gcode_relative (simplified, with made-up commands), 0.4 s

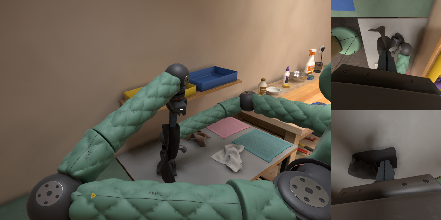R 745 155 35, 0 0 -100, -87 50 0, 1. L 572 240 432, 21 0 -98, 95 -25 20, 2. Camera -49 678 856, 75 -50 -43, -57 -82 -6

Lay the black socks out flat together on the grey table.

T1 G91 G1 X-0.5 Y-0.1 Z6.0 A0.0 B0.0 C0.0 S0.0
T2 G91 G1 X-0.3 Y0.0 Z0.1 A0.0 B0.0 C0.0 S0.0
